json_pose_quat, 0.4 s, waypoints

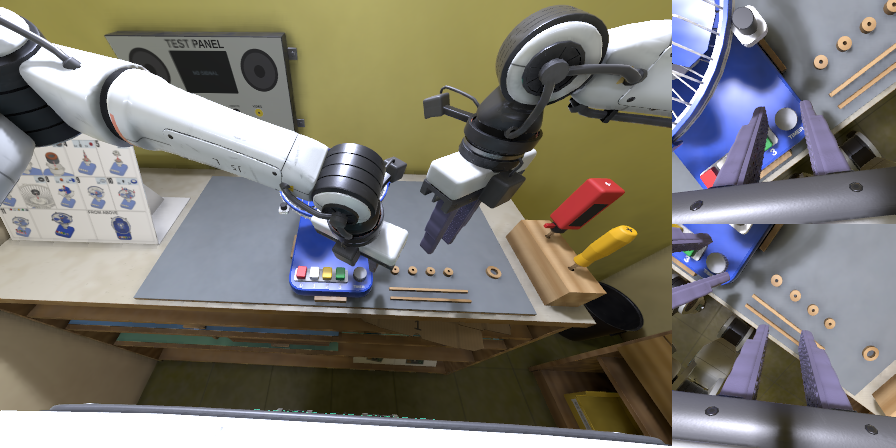R 386 -163 177, 0 0 -100, 50 -87 0, 33. L 388 -42 102, 27 -15 -95, -50 -87 0, 36. Camera 148 3 488, 65 3 -76, 4 -100 0
{"right": {"position": [0.386, -0.163, 0.177], "rotation": [0.002, 0.966, 0.259, 0.002], "gripper": 0.033}, "left": {"position": [0.388, -0.042, 0.102], "rotation": [0.039, 0.954, -0.254, 0.151], "gripper": 0.036}}

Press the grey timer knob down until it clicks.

{"left": {"position": [0.388, -0.041, 0.102], "rotation": [0.040, 0.954, -0.254, 0.152], "gripper": 0.000}}
